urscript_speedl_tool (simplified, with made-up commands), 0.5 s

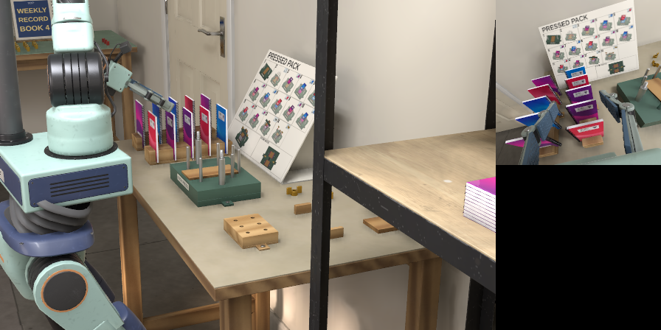R -235 495 2025, 77 55 32, 39 0 -92, 95. Camera 662, 0 32 95, 100 0 0

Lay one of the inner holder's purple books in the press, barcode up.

speedl(in_tool([-0.026, 0.001, 0.045, -0.01, 0.02, 0.01]), a=5)
rq_move(79)
